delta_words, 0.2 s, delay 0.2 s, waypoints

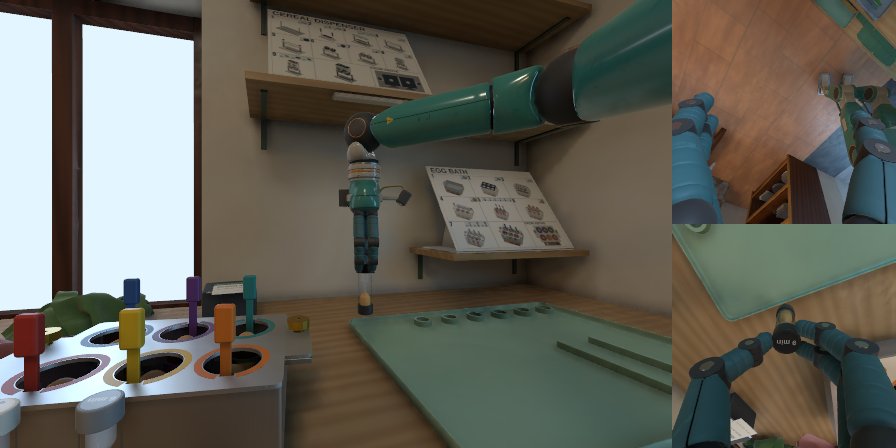R 52 70 509, 1 100 0, -4 1 -100, 19, tips 0 -18 145, 12 18 146, -12 18 146. L -429 -12 -330, 0 100 0, 70 0 72, 126, tips 0 75 145, 12 -74 147, -12 -74 147. Base. Head -46 0. Camera 230, 0 0 100, 100 0 0

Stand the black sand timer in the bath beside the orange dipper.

R left 23 up 21 near 42 tipnear 1 ccw 42 close 15t500512496i500490497m500491497 L away 1 tipaway 0 B500500500
